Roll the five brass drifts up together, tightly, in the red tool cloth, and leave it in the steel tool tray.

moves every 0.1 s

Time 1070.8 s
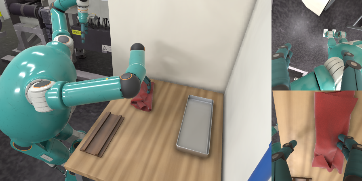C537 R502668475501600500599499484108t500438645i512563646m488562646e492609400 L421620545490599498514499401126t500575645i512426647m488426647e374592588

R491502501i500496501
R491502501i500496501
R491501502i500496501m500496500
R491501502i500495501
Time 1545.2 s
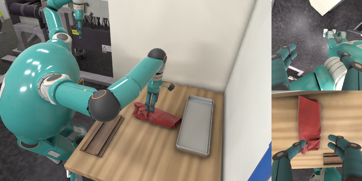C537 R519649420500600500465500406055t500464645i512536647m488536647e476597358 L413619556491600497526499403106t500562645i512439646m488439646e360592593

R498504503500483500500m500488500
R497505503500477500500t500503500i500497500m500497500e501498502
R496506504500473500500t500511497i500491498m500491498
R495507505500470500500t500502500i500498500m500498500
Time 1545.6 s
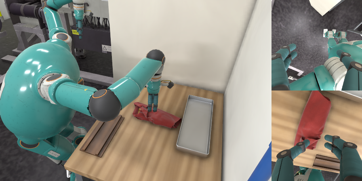C537 R518651422500600500501500400034t500476644i512526646m488526646e477597359 L413619556491600497526499403106t500562645i512439646m488439646e360592593

R495508505500467500500t500509498i500492498m500492498
R496508505500465500500t500497502i500500501m500500501
R495507506500464500500
R494508506500463500500
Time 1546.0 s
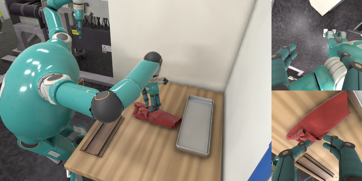C537 R515655425500600500553500415032t500475645i512524646m488524647e478599359 L413619556491600497526499403106t500562645i512439646m488439646e360592593

R495508506500464500500e501501500
R495508505500465500500t500499500e501500501
R496507505500466500500e502502501
R496507505500469500500e502502501
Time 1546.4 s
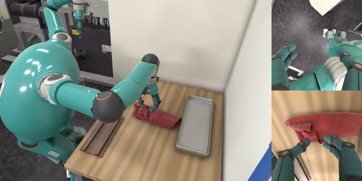C537 R513658427500600500586500449034t500474646i512525647m488525647e479600360 L413619556491600497526499403106t500562645i512439646m488439646e360592593

R496506505500471500500
R496505504500475500500
R497504503500481500500
R499503501500489500500
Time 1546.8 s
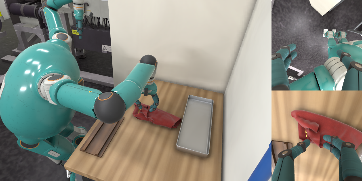C537 R512660428500600500599500484034t500474646i512525647m488525647e480601360 L413619556491600497526499403106t500562645i512439646m488439646e360592593

R500501500
hold
hold
R500503500
R499507500
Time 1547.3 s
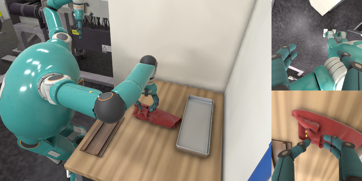C537 R512661428500600500599500487034t500474646i512525647m488525647e480601360 L413619556491600497526499403106t500562645i512439646m488439646e360592593

R499510500
R500509499
R500508499
R499507500
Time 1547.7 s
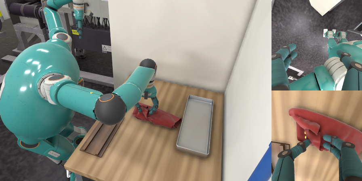C537 R512664428500600500599500487034t500474646i512525647m488525647e480602360 L413619556491600497526499403106t500562645i512439646m488439646e360592593

hold
R500501500
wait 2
R499500500t500505500i500495500m500495500
R498500500
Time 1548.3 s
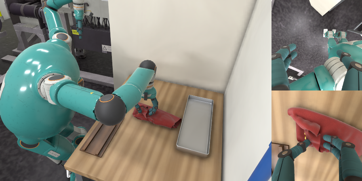C537 R511666428500600500599500487033t500475646i512524647m488524647e480602360 L413619556491600497526499403106t500562645i512439646m488439646e360592593

R497500500t500505500i500495500m500495500
R496500501t500505500i500495500m500494500
R496500501t500505500i500495500m500495500
R497500500t500505500i500495500m500494500
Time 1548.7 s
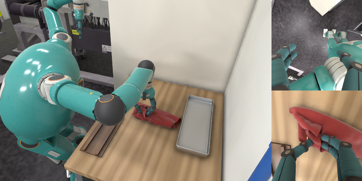C537 R510666428500600500599500487020t500481646i512518647m488518647e480602360 L413619556491600497526499403106t500562645i512439646m488439646e360592593

R497500500t500505500i500494500m500494500
R497500501t500505500i500494500m500494500
R497500501t500505500i500494500m500494500
R497500500t500505500i500494500m500494500
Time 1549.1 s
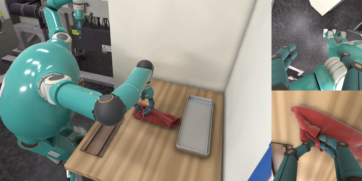C537 R508666429500600500599500487008t500487646i512513647m488511647e480602359 L413619556491600497526499403106t500562645i512439646m488439646e360592593

R497500500t500505500i500494500m500494500
R497500500t500505500i500493500m500494500
Rt500506499i500493499m500494499
Rt500506500i500492499m500493499
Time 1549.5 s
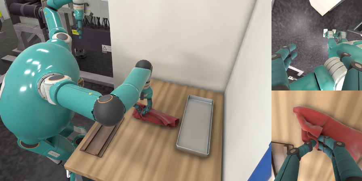C537 R507666429500600500599500487000t500492646i512507648m488506648e479602359 L413619556491600497526499403106t500562645i512439646m488439646e360592593

Rt500506500i500493499m500494499
Rt500505498i500494498m500495498
Rt500516492i500485493m500486493
Rt500525486i500478489m500479489
Rt500527484i500476487m500477488
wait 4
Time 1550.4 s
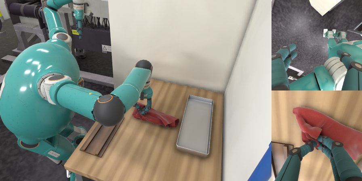C537 R507666429500600500599500487000t500494646i512505648m488503647e479602359 L413619556491600497526499403106t500562645i512439646m488439646e360592593

R499499499500495500500
R499498496500491500500
R499498495500489500500
R499498495500488500500
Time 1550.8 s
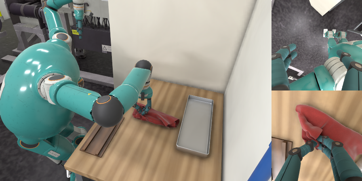C537 R507665427500600500600500498000t500494646i512504648m488503647e478602358 L413619556491600497526499403106t500562645i512439646m488439646e360592593

R499497494500488500500
R499497494500488500500
R499497494500488500500
R499498495500488500500
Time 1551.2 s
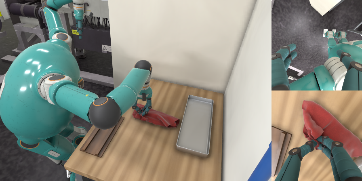C537 R507664425500600500599500515000t500494646i512504648m488503647e476602356 L413619556491600497526499403106t500562645i512439646m488439646e360592593

R499498495500489500500
R499498494500489500500
R499499494500489500500e495497497
R499500494500490500500e495497497
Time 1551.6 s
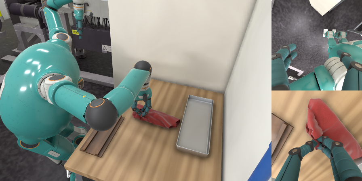C537 R506663422500600500594500534000t500495646i512504648m488503647e474602354 L413619556491600497526499403106t500562645i512439646m488439646e360592593

R500501494500490500500e496499497
R499502494500491500500
R499502494500491500500
R499501495500491500500
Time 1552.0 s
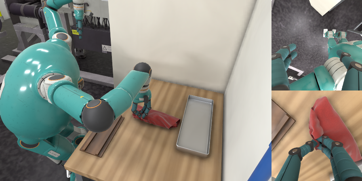C537 R506664420500600500588500547000t500495646i512504648m488503647e472602352 L413619556491600497526499403106t500562645i512439646m488439646e360591593

R499501495500491500500
R499502494500491500500
R499502494500491500500
R499502494500491500500
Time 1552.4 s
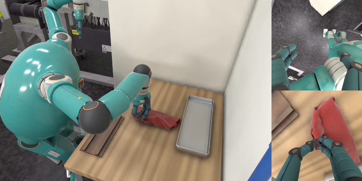C537 R505664417500600500581500559000t500495646i512504648m488503647e470602351 L413619556491600497526499403106t500562645i512439646m488439646e360591593

R499502494500491500500
R499502494500491500500
R499502495500492501500
R499501496500493501500
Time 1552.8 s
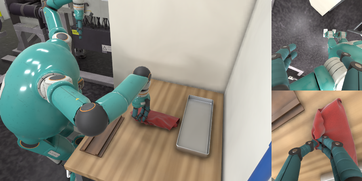C537 R505665415500600500572500569000t500495646i512504648m488503647e468602349 L413619556491600497526499403106t500562645i512439646m488439646e360591593

R499501497
hold
hold
hold
